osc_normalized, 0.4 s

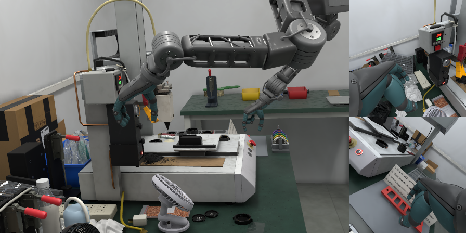R 353 -192 88, 6 3 -100, 77 64 7, 33, tips 15 14 125, 15 80 126, 6 43 74, -10 40 66. L 230 690 367, 16 -29 -94, -88 -48 0, 60, tips 15 -9 125, 21 -84 125, 5 -84 125, -13 -85 122. Base. Camera -518 1485 629, 60 -76 -24, -79 -60 -7

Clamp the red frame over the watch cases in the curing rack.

[0.155, 0.074, -0.177, 0.012, 0.053, -0.284, 0.31, 0.000, 0.000, 0.000, 0.000, 0.000, 0.000, 0.000, 0.000, 0.000, 0.000, 0.000, 0.000, 0.000, 0.000, 0.000, 0.000, 0.000, 0.000, -0.25, 0.000, 0.000, 0.000, 0.000, 0.000, 0.000, 0.000, 0.000, 0.000, 0.000, 0.000, 0.000, 0.000, 0.000, 0.000]
